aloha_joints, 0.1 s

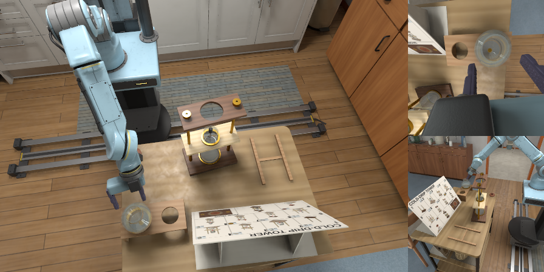R joints -7 47 6 89 -23 16 14, 720 128 921, 50 9 -86, 16 -99 -1, 72. Torso joints 530. Base. Camera 1002 275 1742, -49 8 -87, 15 99 0
[-0.126, 0.817, 0.108, 1.556, -0.398, 0.288, 0.238, 0.99, 0.530, 0.000, 0.000, 0.000]

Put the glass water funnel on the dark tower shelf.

[-0.123, 0.823, 0.111, 1.553, -0.406, 0.279, 0.229, 0.99, 0.530, 0.000, 0.000, 0.000]
